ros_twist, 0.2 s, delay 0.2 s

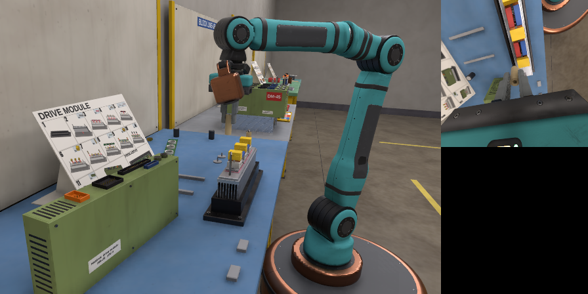R 427 255 254, 0 -1 -100, -100 9 -1, 17. Camera 297 1130 433, 16 -95 -28, -98 -18 4

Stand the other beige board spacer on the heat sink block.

twist: {linear: {x: -0.015, y: 0.058, z: -0.082}, angular: {x: 0.00, y: 0.00, z: 0.00}}
gripper: {position: 0.000}
